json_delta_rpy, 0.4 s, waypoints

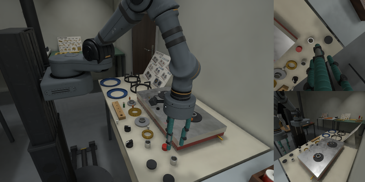R 398 -382 157, 0 0 -100, -1 -100 0, 48. Base. Camera 109 -728 588, 33 83 -45, 93 -37 1

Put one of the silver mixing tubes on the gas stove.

{"arm": {"position": {"x": 33.4, "y": 9.5, "z": -82.0}, "rotation": {"roll": -0.3, "pitch": -0.5, "yaw": 0.1}}, "base": {"forward": -0.1, "left": 0.0, "turn_left": 0.0}}
